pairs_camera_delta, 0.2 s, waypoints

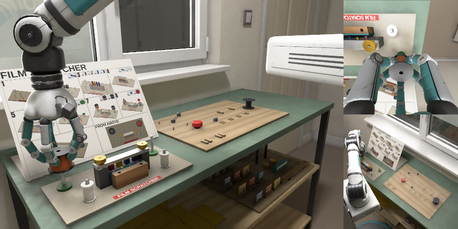R -250 88 573, 3 96 29, -98 -4 21, 43, tips 0 -28 146, 28 -9 147, 18 25 146, -18 24 147, -27 -9 146. Base. Camera 1103, -2 -96 -29

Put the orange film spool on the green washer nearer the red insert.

position x=+0 y=+10 z=+3 grip=-14 thumb thumb_x=+0 thumb_y=+9 thumb_z=-4 index index_x=-14 index_y=+4 index_z=-6 middle middle_x=-6 middle_y=-10 middle_z=-4 ring ring_x=+10 ring_y=-12 ring_z=-6 little little_x=+8 little_y=+3 little_z=-3 | base forward=+0 left=+0 turn_left=+0.0
